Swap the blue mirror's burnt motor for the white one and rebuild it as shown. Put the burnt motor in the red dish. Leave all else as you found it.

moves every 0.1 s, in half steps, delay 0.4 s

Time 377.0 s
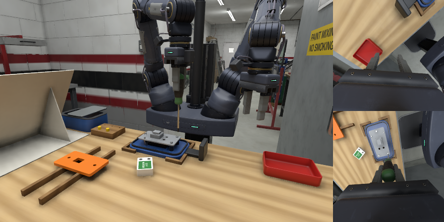C516 R511527404501600501554499584028e476451472 L567544388500600500472500596052e597447450

hold
R496510502
R494520501
R495522503
R499518503498492501500
R501510502498452501500
R499504503500406500500
R499504503502384499500
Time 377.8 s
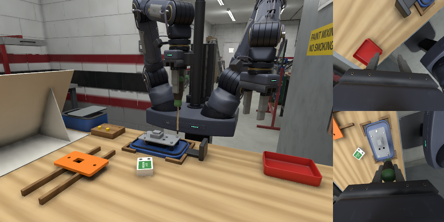C516 R510529404501600501553499585028e476451472 L567544388500600500472500596052e597447450

R499504503502382499500
R499504503500378500500
R497504504501380497500
R497504504502380499500e470518483
R499504503500380500500
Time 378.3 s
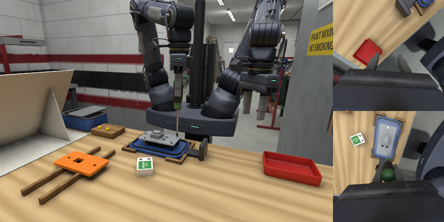C516 R510531404500600501499499600028e473452470 L567544388500600500472500596052e597447450

R499504503500382500500
R499504503502380499500
R499504503502380499500
R499504503500378500500
R499504503500378500500e471522481
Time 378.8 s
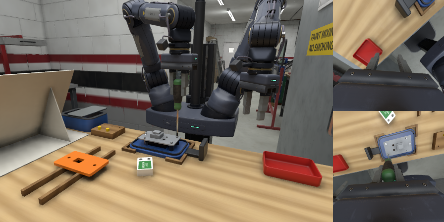C516 R510531404499600500410499543028e467456467 L567544388500600500472500596052e597447450

R497504504500380500500
R497504504500378500500
R499504503500378500500
R499504503501380502500
R499504503500378500500e474530477
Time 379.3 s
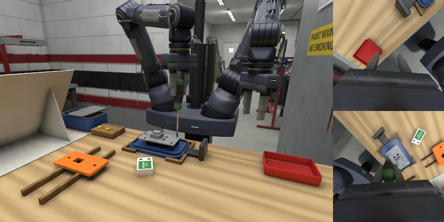C516 R510531404499600500422499438028e461460463 L567544388500600500472500596052e597447450

R497504504500380500500
R496504502500380500500
R498504501500380500500
R499504503500380500500e480536476
R499504503500378500500
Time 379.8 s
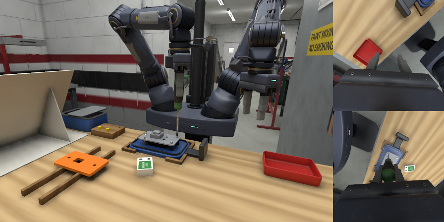C516 R510531404499600499522499402028e454466458 L567544388500600500472500596052e597447450

R499504503500388500500
R499504503500430500500
hold
hold
hold
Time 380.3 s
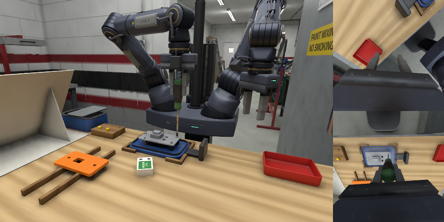C516 R510531404500600499597500478028e449474453 L567544388500600500472500596052e597447450

R498494501500512500500
R498486501500528500500
R499486503500562500500e507484510
R500492504500596500500e511478515
R499496503500610500500e515472517
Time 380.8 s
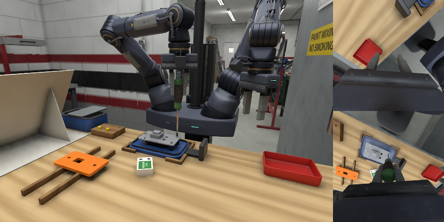C516 R510531404500600499600500508028e448476452 L567544388500600500472500596052e597447450

R499498503498614501500
R499498503498616501500
R499498503500616500500
R501498502500614500500e518482514
R501498502500612500500
